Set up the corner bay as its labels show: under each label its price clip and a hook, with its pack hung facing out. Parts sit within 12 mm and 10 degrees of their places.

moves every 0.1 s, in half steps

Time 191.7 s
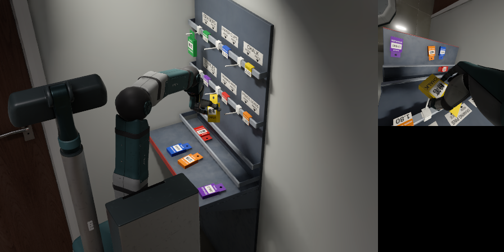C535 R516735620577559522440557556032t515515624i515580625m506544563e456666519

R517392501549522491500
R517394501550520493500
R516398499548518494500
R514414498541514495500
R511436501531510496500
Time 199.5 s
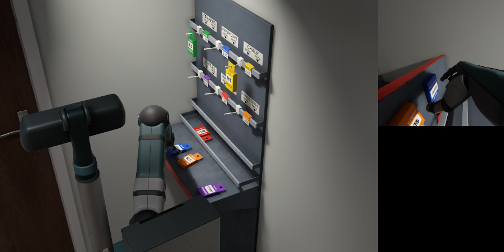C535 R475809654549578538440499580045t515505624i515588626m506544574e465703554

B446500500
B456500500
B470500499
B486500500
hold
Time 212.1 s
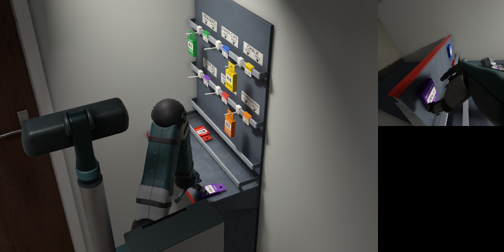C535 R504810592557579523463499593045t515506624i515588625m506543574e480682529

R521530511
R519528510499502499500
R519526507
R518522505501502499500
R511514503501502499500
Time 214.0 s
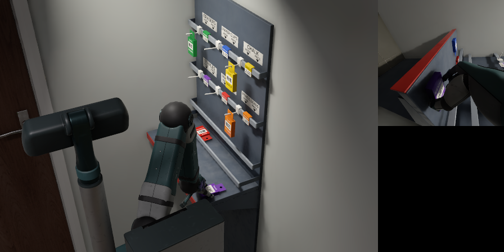C535 R510818595558578522465500594031t515514624i515578625m506543571e484689536

Rm500500497
Rm500500497
Ri501486498m500500497
hold
R493490498500498500500m500500497
R481474493500496500500
R472458490501492499500m500500497
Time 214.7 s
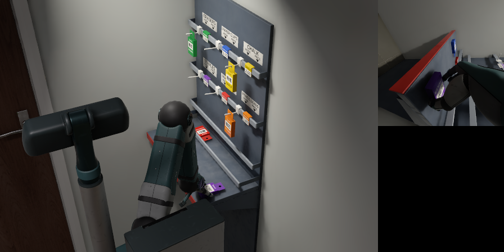C535 R508815594558578523464500593031t515515624i515578625m506544565e483687534

R472448493505490493500
R483444505514486482500
R497442521523480469500m500502499
R508440533528478459500
R512440537529480455500
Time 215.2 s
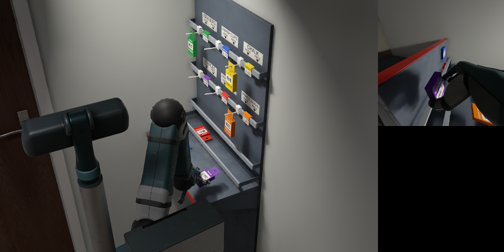C535 R505800598568560542450496587032t515515624i515578625m506545563e479682528

R513440539531484454500
R515440540531486451500
R513440542532490449500
R513440542532492449500
R513440542531496448500
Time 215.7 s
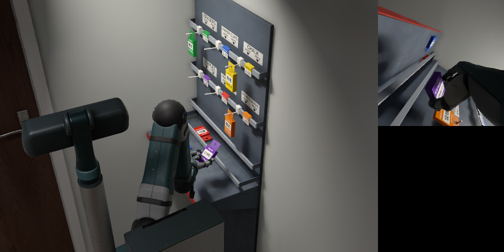C535 R509782609579512560439498580032t515515624i515578625m506545563e480687534

R515440543531500448500
R516440545532504449500
R517440546531506451500
R516442545530510452500
R515444543529512455500
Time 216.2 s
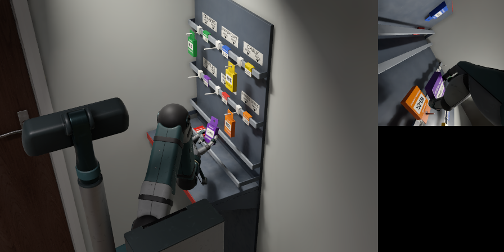C535 R513764621575460553443503582032t515515624i515578625m506545563e482696543

R512452537526512460500
R510464529520510471500
R505478517512506484500
R501490507505502493500
hold
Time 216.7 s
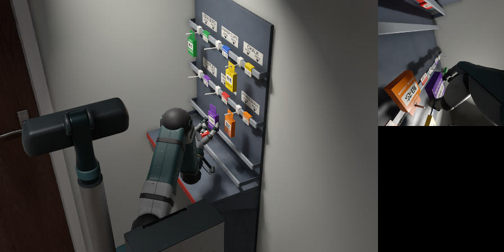C535 R515755627567437540450502587032t515515624i515578625m506545563e484702547

hold
R500500500500500500500
R500500500 B503500500
B511500500
B522500500
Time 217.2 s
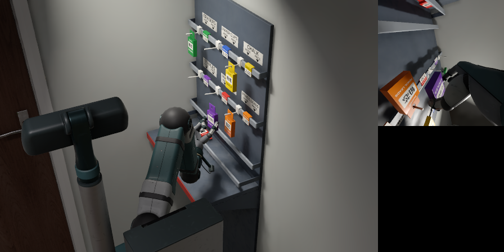C535 R514755629567437540450502587032t515515624i515578625m506545563e483702549

B534500500
B545500500
B554500500
B561500500
B566500500
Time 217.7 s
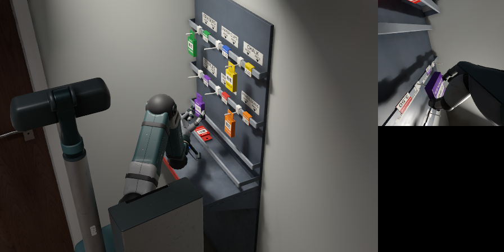C535 R500755652567437540450502587032t515515624i515578625m506545563e470702569

B568500500
B567500501
B565500501
B561500500
B555500500
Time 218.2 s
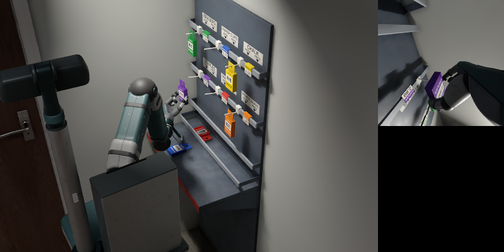C535 R483755682567437540450502587032t515515624i515578625m506545563e453702599

B546500500
B535500500
B524500500
B512500500
hold
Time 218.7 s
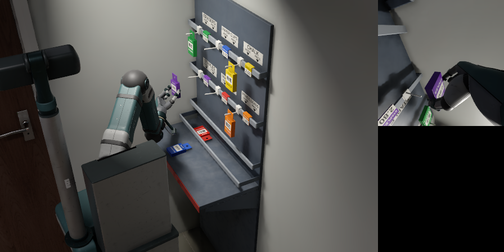C535 R476755694567437540450502587032t515515624i515578625m506545563e444702614

hold
hold
hold
hold
hold
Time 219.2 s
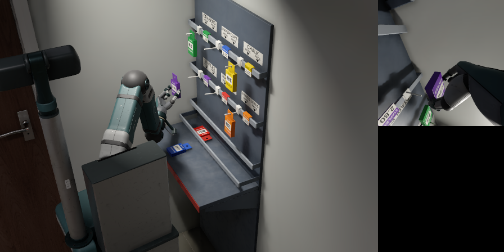C535 R476755693567437540450502587032t515515624i515578625m506545563e445702614

R518510508500502500500
R537520518500506500500
R547524520500508500500
R542522516500506500500
R524512508
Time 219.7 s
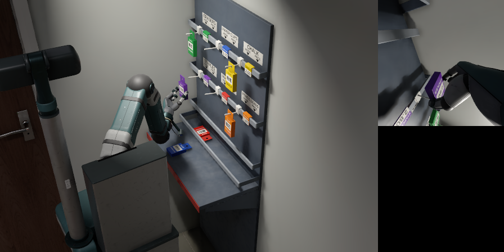C535 R485760697568437537454502589032t515515624i515578625m506545563e449708616

hold
hold
R500500500t502514498
R501500501
R510502505501502499500
R517502507
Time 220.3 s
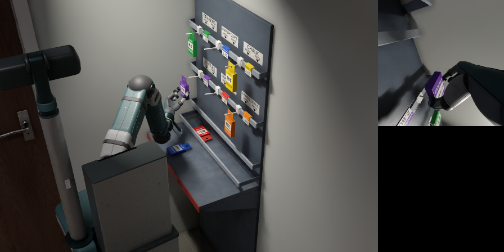C535 R486760698569437536455502589032t516515624i515578625m506545563e449709617

R519502510501502499500
R518502511500502500500
R519502510500502500500
R519500510501502501500
R521502511
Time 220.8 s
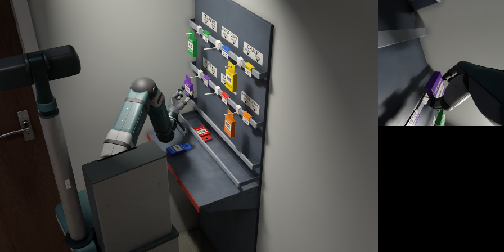C535 R491761700569436534457501590032t517515624i515578625m506545563e452711617

R523504511500502503500
R522504510
R516502509500502500500
R511502506
R505502503
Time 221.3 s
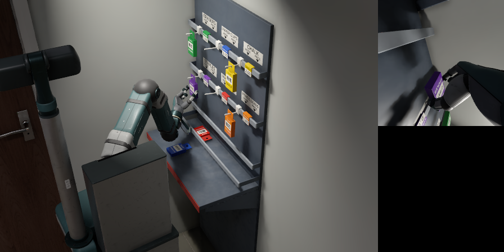C535 R496761703570437533458500591032t517515624i515578625m506545563e454714618

R503502500
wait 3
Rt500511499i501490499
Rt500504500i500496500
Rt500499500i500501500
Rt500497500i500503500
Rt500495500i500505500
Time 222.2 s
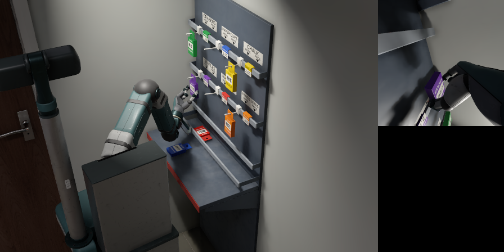C535 R496762703570437533458500591035t516513624i515580626m506545563e454714618

Rt500491500i500509500m500499505
Rt500494500i500507500m500498507
Ri500503500m500498507
Rt499500500m500500506
Rm500500504
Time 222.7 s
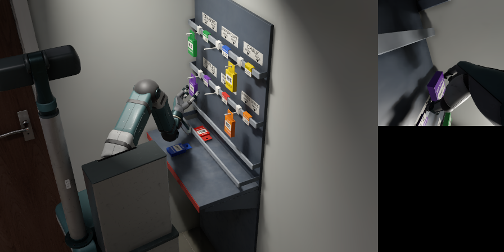C535 R496762703570437533458500591045t516506624i515588626m506543571e454714618

Rm500500503
hold
hold
R477500489500496500500t500499500i500501500
R455500476499494501500
R445506469497490508500
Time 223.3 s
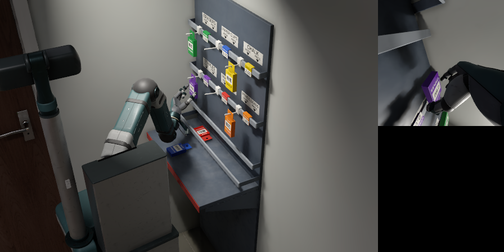C535 R492762701570438535456500590045t515506624i515588626m506543574e452712618

R448516463492486518500
R461532460481484533500
R471542456473484545500
R478548455472486552500
R481550455472490555500
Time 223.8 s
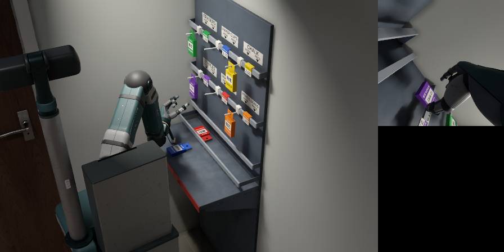C535 R482772691579469553444499583046t515505624i515589626m506543574e447700612

R481550455470494556500
R481548455470496556500
R481548458470500556500
R482548462470504556500
R485548462472508555500
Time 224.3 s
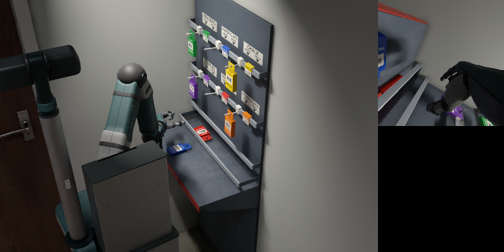C535 R477787680580525555445492583046t515505624i515589626m506543574e444688601

R484550461472512555500
R482550462470516554500
R484550464470520554500
R485550465469522552500
R485548468469524546500
